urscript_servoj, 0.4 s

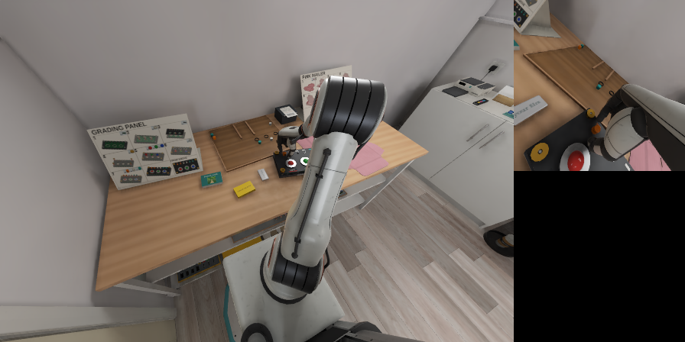R joints 41 23 109 43 42 -104, 567 -281 61, -1 1 -100, 98 19 -1, 22, tips 21 36 177, 21 98 178, 9 60 100, -14 55 89, -31 56 79. Torso joints 471. Base. Camera 11 125 732, 58 -25 -78, -40 -92 0
servoj([0.7108, 0.4009, 1.9096, 0.7459, 0.7251, -1.8081])
rq_move(214)
set_thumb([0.021, 0.036, 0.177])
set_index([0.021, 0.098, 0.178])
set_middle([0.009, 0.060, 0.100])
set_ring([-0.014, 0.055, 0.089])
set_little([-0.031, 0.056, 0.079])
set_torso([0.471])
set_base([0.000, 0.000, 0.0000])

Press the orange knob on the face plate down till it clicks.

servoj([0.7108, 0.3880, 1.9046, 0.7232, 0.7376, -1.7876])
rq_move(212)
set_thumb([0.021, 0.035, 0.177])
set_middle([0.009, 0.061, 0.104])
set_ring([-0.014, 0.055, 0.091])
set_little([-0.031, 0.057, 0.083])
set_base([0.000, 0.000, 0.0003])
